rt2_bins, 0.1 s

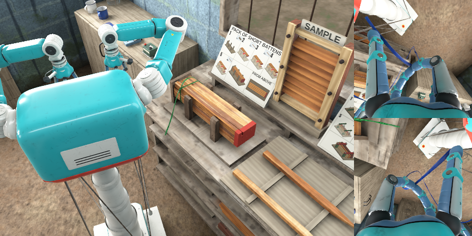R 288 -171 1212, 0 0 -100, 1 100 0, 0, tips 0 -4 111, 87 0 116, 0 7 111, -79 0 120. L 295 47 1214, 1 -1 -100, 2 100 -1, 0, tips 0 6 110, 82 0 119, 0 -5 109, -82 0 119. Base. Camera -904 -120 2093, 68 -18 -71, -31 -95 -6

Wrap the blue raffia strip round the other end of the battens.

0 128 128 128 128 128 128 254 128 128 128 128 128 128 128 128 128 128 128 128 128 128 128 128 128 128 255 128 128 128 128 128 128 128 128 128 128 128 128 108 128 128
